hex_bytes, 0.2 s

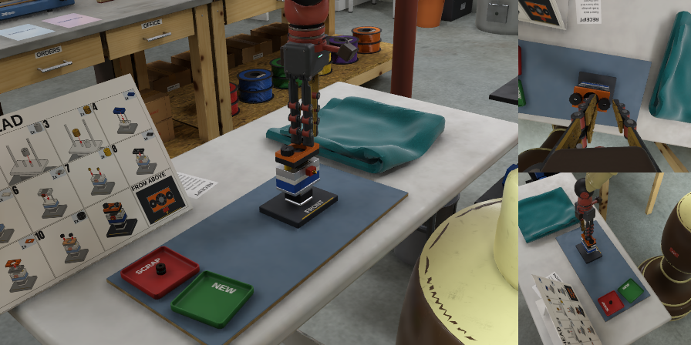R 67 465 1033, -1 100 0, 50 0 87, 33. Camera 631, -3 47 88, 100 6 0

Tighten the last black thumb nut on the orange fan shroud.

8017F67FD802805265BFD
